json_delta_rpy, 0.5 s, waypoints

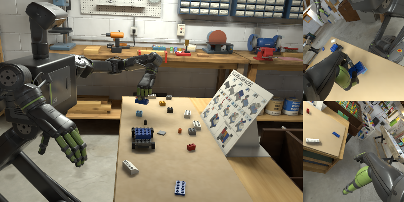R 354 -420 189, 0 0 -100, 100 0 0, 96, tips 15 -12 123, 21 106 124, 4 106 125, -13 107 122, -28 104 102. L 366 323 94, -1 1 -100, 15 99 1, 7, tips 18 -31 106, 18 -62 108, 7 -44 65, -10 -42 58, -22 -41 52. Base. Camera 710 -975 563, -21 92 -33, 97 24 5

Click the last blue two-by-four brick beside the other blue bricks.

{"right": {"position": {"x": 0.4, "y": -0.3, "z": -0.2}}, "left": {"position": {"x": 39.9, "y": -130.7, "z": 12.3}, "rotation": {"roll": -0.2, "pitch": -0.4, "yaw": 9.6}, "grip": 0.00, "thumb": {"thumb_x": 0.1, "thumb_y": -6.9, "thumb_z": -2.8}, "index": {"index_x": 2.1, "index_y": 9.0, "index_z": -5.1}, "middle": {"middle_x": 0.0, "middle_y": -0.7, "middle_z": -1.8}, "ring": {"ring_x": 0.1, "ring_y": -0.8, "ring_z": -1.7}, "little": {"little_x": 0.0, "little_y": -1.0, "little_z": -0.9}}}
